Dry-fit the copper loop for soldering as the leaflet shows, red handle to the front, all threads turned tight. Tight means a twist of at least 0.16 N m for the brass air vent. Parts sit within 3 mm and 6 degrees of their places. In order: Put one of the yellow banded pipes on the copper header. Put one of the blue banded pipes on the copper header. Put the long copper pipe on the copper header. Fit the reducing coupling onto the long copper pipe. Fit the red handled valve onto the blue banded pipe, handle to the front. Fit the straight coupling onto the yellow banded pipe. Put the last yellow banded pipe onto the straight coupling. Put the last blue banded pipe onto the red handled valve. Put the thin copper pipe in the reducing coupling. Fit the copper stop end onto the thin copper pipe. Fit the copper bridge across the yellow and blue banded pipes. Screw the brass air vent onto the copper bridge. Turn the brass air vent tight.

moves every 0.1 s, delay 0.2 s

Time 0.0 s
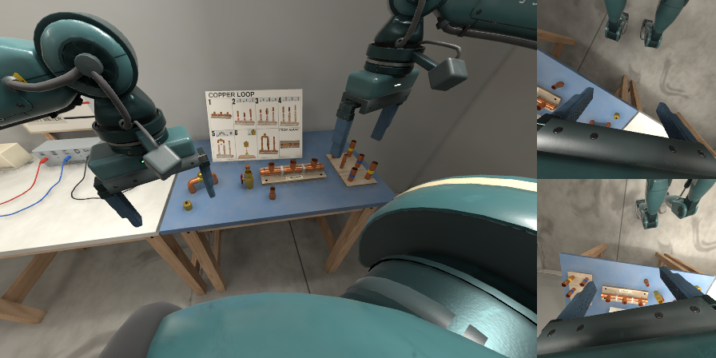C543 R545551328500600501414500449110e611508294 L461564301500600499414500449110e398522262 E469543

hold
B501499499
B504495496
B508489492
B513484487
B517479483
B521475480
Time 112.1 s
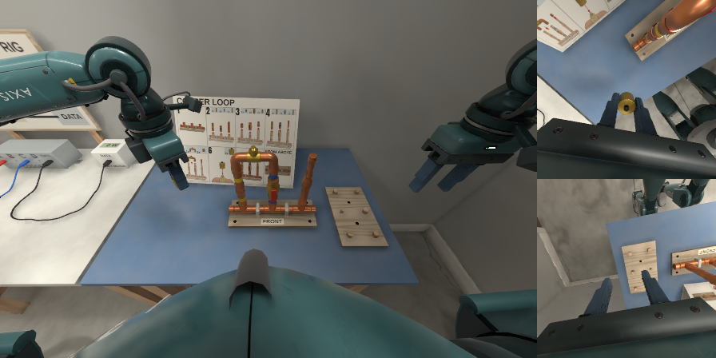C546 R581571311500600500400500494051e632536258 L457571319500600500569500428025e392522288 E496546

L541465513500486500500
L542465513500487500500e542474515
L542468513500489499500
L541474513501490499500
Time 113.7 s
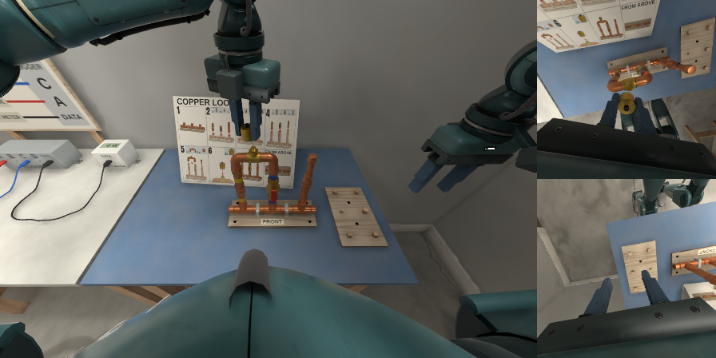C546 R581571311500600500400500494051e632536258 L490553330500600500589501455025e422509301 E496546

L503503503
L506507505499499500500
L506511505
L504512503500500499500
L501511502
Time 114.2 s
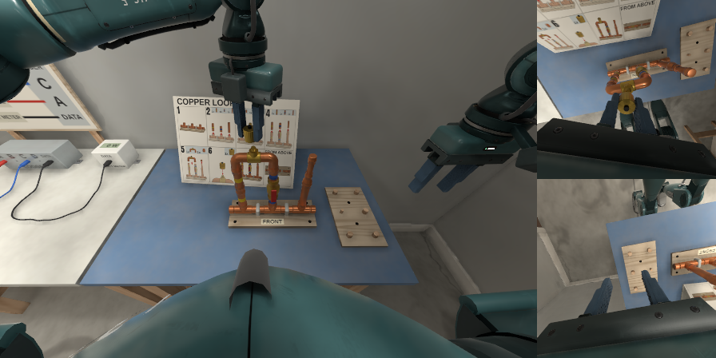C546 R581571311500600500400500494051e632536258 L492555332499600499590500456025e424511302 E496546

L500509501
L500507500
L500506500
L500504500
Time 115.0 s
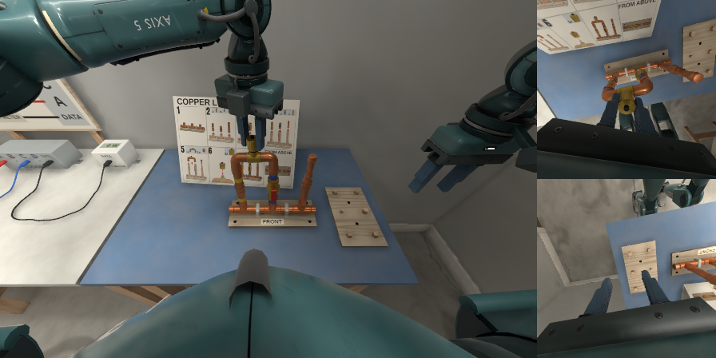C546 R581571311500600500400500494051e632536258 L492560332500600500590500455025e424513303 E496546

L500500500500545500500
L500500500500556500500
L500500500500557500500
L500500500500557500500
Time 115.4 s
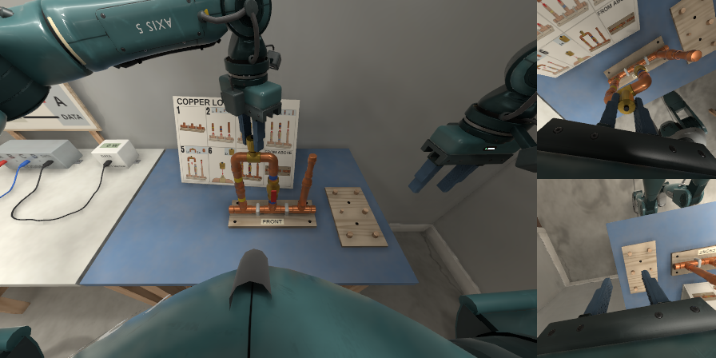C546 R581571311500600500400500494051e632536258 L492560332500600500556500417025e424516304 E496546

L500500500500557500500e501505502
L500500500500556500500
L500500500499556500500
L500500500499556501500
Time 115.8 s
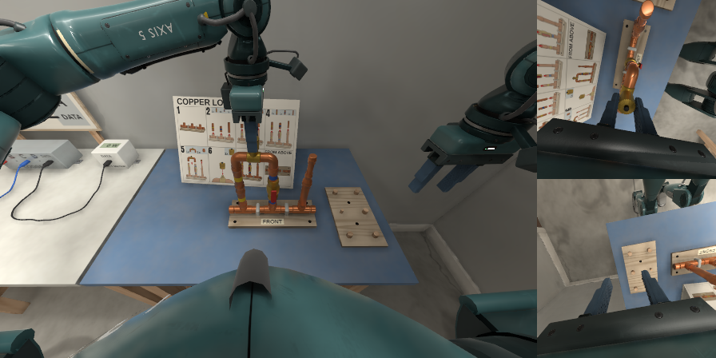C546 R581571311500600500400500494051e632536258 L492560332500600500478500402025e423519305 E496546

L500500500500557501500e501503501
L500501500500557500500e499495498
L499501500500557500500
L499500500500556501500
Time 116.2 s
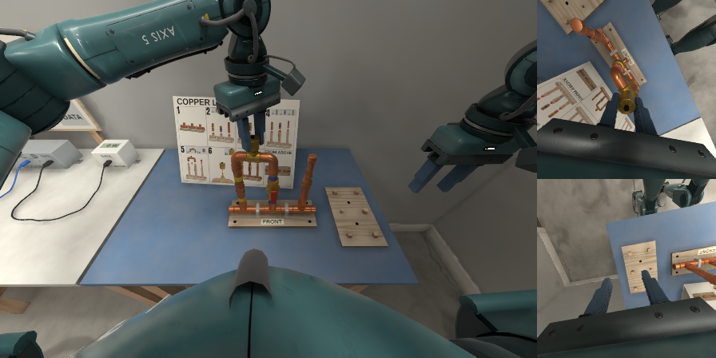C546 R581571311500600500400500494051e632536258 L492560332501600500414500449025e424519305 E496546

L500500500500557501500
L500501500500557501500e500495499
L500501499500557501500
L499501499500556501500e500500500
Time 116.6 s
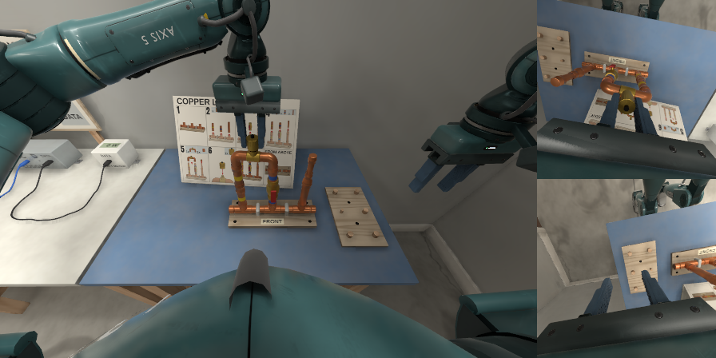C546 R581571311500600500400500494051e632536258 L492560332500600500404501528025e424520305 E496546

L500501500500553500500
L500500501500534501500
L500500500500514501500
hold
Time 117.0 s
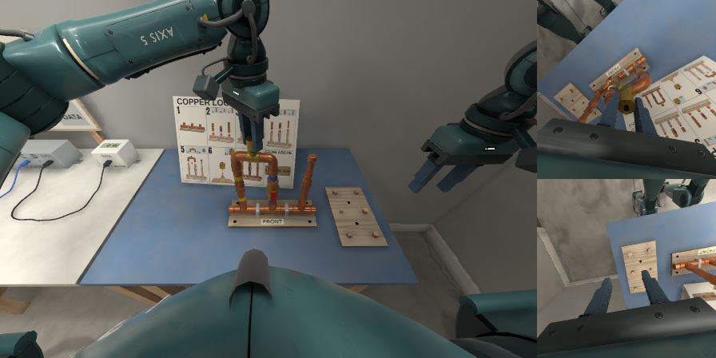C546 R581571311500600500400500494051e632536258 L492560332500600500445500583025e424521305 E496546

hold
hold
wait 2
L500501500500500500512
hold
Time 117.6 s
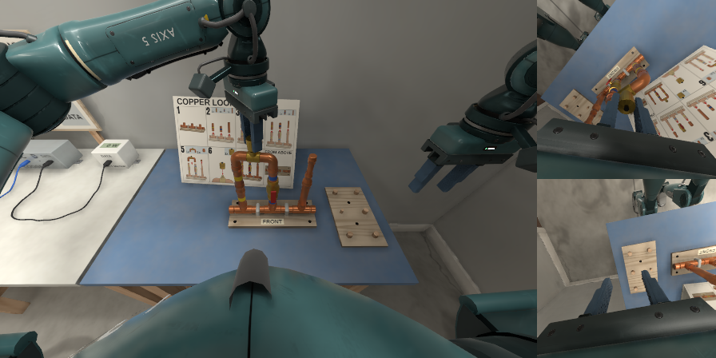C546 R581571311500600500400500494051e632536258 L492560332500600500445500584025e424521305 E496546

hold
hold
L500500500500496500500
L500499500500477500500
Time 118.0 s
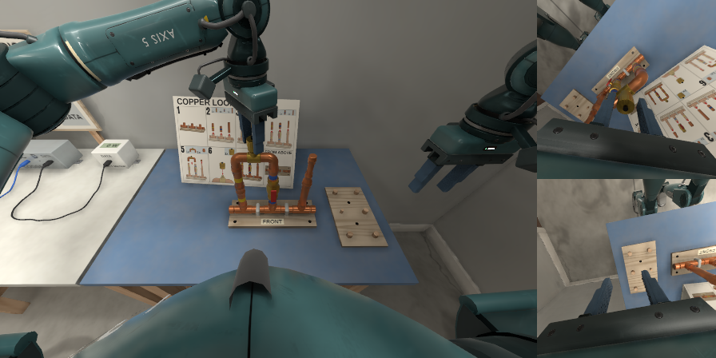C546 R581571311500600500400500494051e632536258 L492561332500600500445500584037e424521305 E496546

L500500500500456500500
L500500500500445500500e500489497
L500500500500443500500
L500499500500443500500
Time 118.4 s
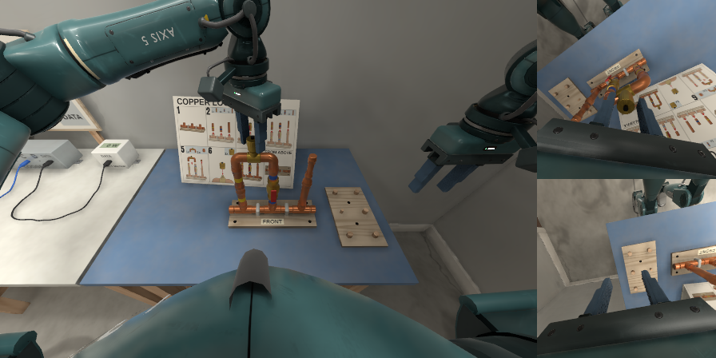C546 R581571311500600500400500494051e632536258 L492561332500600500416500554037e424519305 E496546

L500500500500442500500
L500500500500442499500
L500500500500442499500
L500500500500442500500
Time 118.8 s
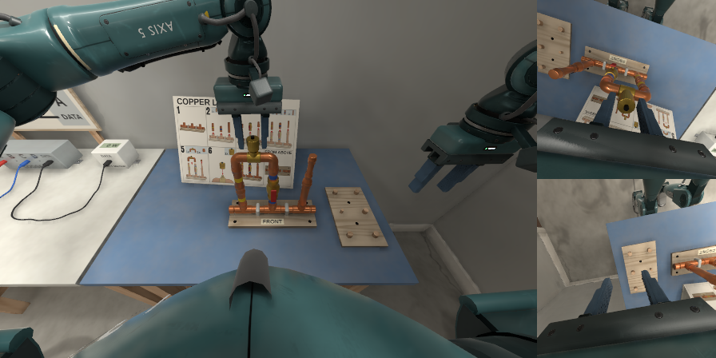C546 R581571311500600500400500494051e632536258 L492561332500600500406500465037e423516304 E496546

L500500500500443500500e500489496
L501500500500443500500
L500500500500442500500
L500500500500443500500
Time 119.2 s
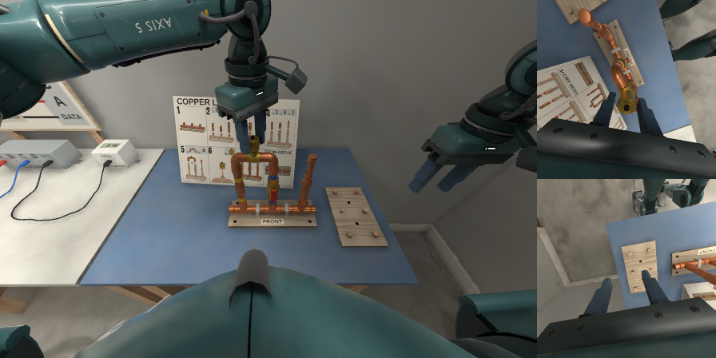C546 R581571311500600500400500494051e632536258 L492561332500600500454500411037e423512302 E496546

L500500500500442500500
L500500500500442500500e501488495
L500500500500443500500
L500500500500443500500
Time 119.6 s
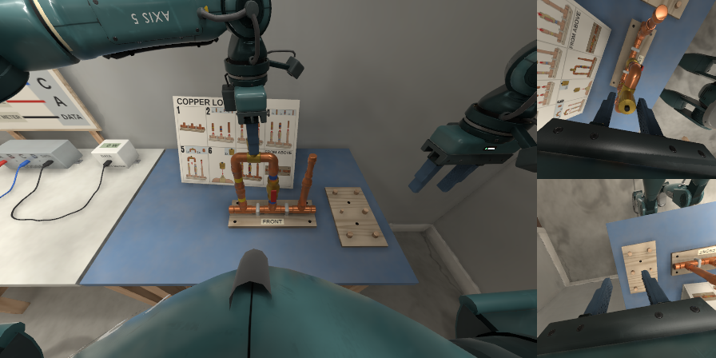C546 R581571311500600500400500494051e632536258 L492561332500600499535499406037e424508301 E496546

L500500500500442500500
L500500500500442500500e503486493
L500500499500443500500
L500500500500442500500
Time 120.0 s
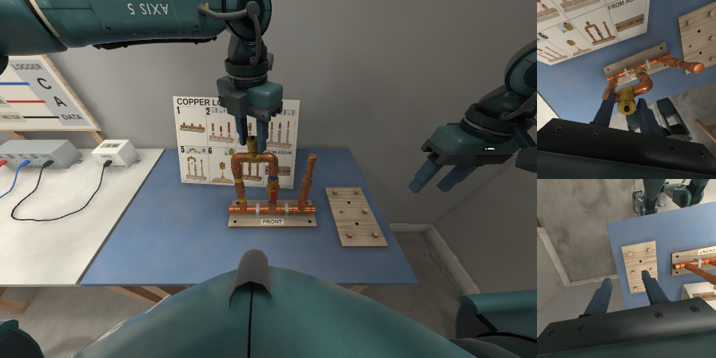C546 R581571311500600500400500494051e632536258 L492561332500600499592500462037e425503298 E496546

L500500500500443500500
L500500500500442500500
L501500499500442500500
L500500500500442501500e509484491
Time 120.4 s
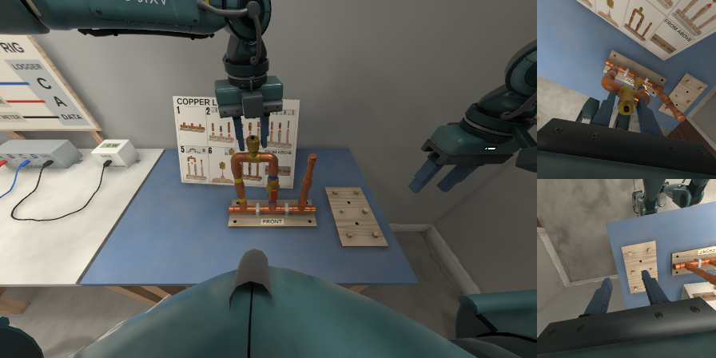C546 R581571311500600500400500494051e632536258 L492561332500600499591500542037e427497296 E496546

L500500500500442501500
L500500500500442500500
L500500500500447500500
L500500500500466500500
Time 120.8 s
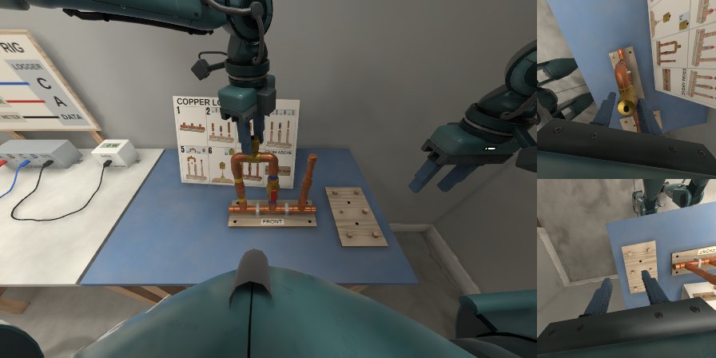C546 R581571311500600500400500494051e632536258 L492561332500600500529500596037e430491292 E496546

L500500500500487500500
L500500500
L500500500500500500462
L500500500
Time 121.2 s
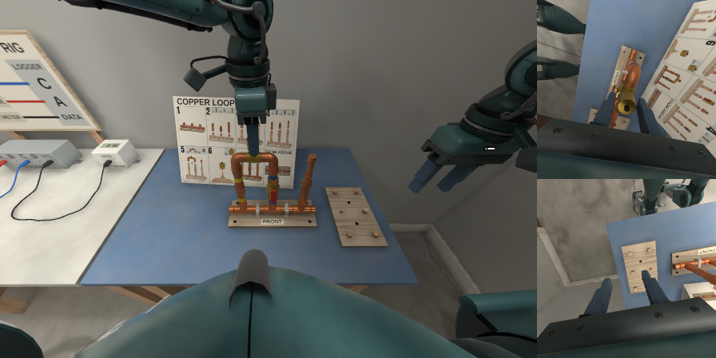C546 R581571311500600500400500494051e632536258 L492561332500600500489500599037e432489290 E496546

hold
hold
hold
hold
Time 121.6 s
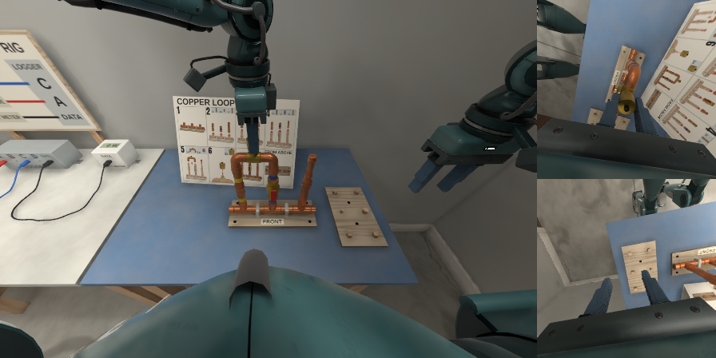C546 R581571311500600500400500494051e632536258 L492561332500600500489500599025e432489290 E496546

L500500500500523500500
L500500500500545500500
L500500500500555500500
L500500500500556500500
L500500500500556500500e493512507
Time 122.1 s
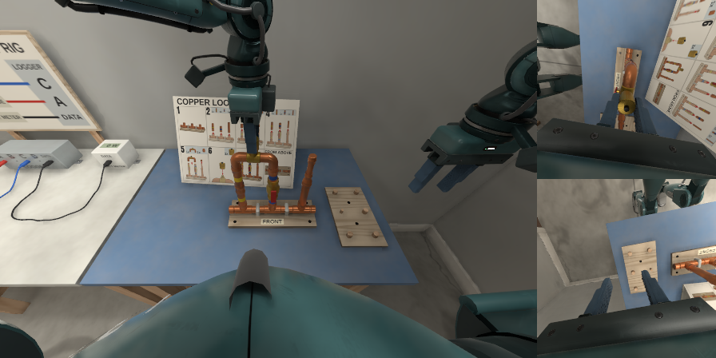C546 R581571311500600500400500494051e632536258 L492561332500600500529500596025e429493293 E496546

L500500500500556499500
L500500500500556499500
L500500500500556500500
L500500500500557500500
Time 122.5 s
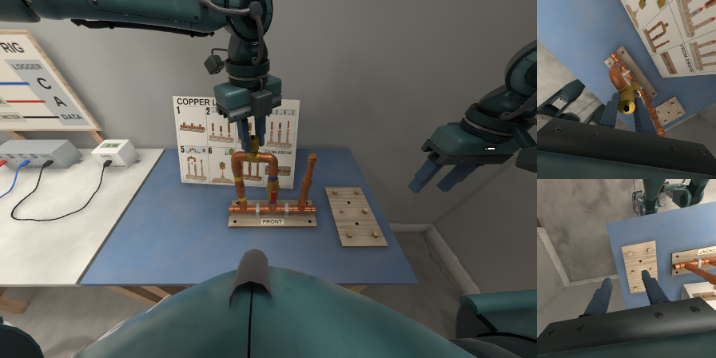C546 R581571311500600500400500494051e632536258 L492561332500600500589500545025e426499296 E496546

L500500500500556500500e497511505
L500500500500556500500
L500500500500556500500
L500500500500556500500
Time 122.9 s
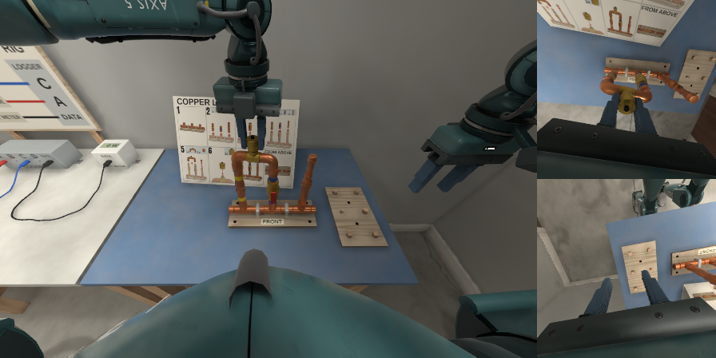C546 R581571311500600500400500494051e632536258 L492561332500600500594500467025e425504299 E496546

L500500500500556500500
L500500500500556500500e499509504
L500500500500556500500
L500500500500556500500
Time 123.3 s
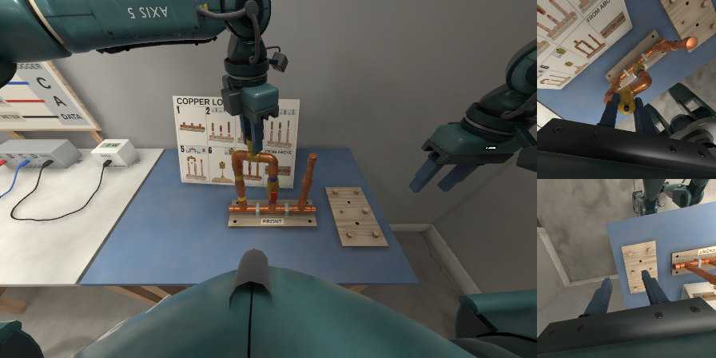C546 R581571311500600500400500494051e632536258 L492561332500600500542500409025e424509301 E496546

L500500500500556501500
L500500500500556501500
L500500500500556500500e500507503
L500500500500556500500
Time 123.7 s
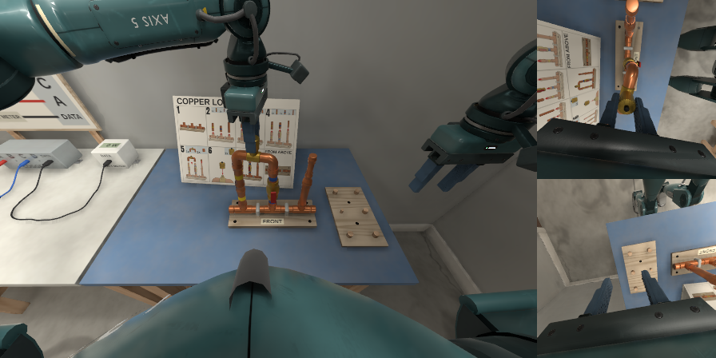C546 R581571311500600500400500494051e632536258 L492561332500600500463500407025e423513303 E496546

L500500500500556500500
L500500500500556500500
L500500500500555501500
L500500500500556501500e501505502
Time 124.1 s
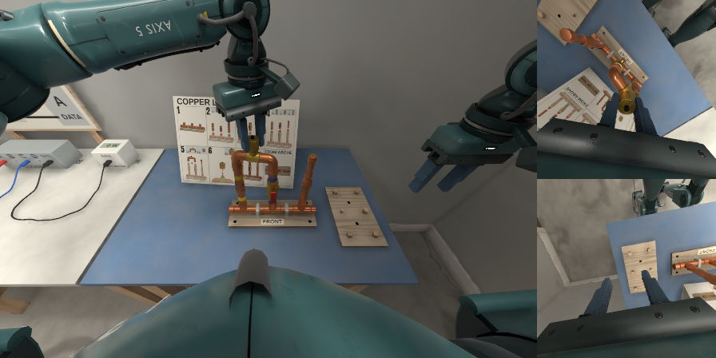C546 R581571311500600500400500494051e632536258 L492561332500600500407500462025e423517304 E496546

L500500500500556500500
L500500500500556500500
L500500500500553500500
L500500500500534500500
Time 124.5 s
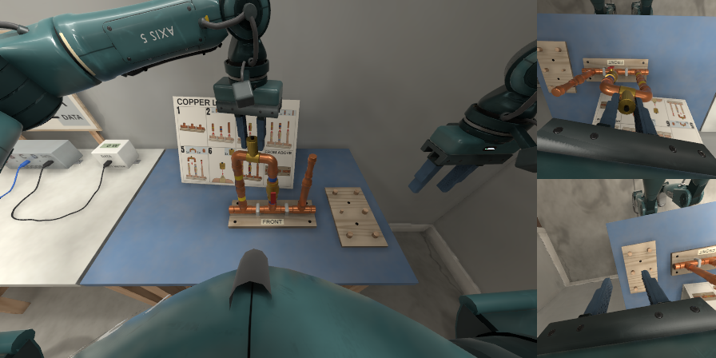C546 R581571311500600500400500494051e632536258 L492561332500600499409500541025e423520305 E496546

L500500500500513500500
hold
hold
L500500500500500500512
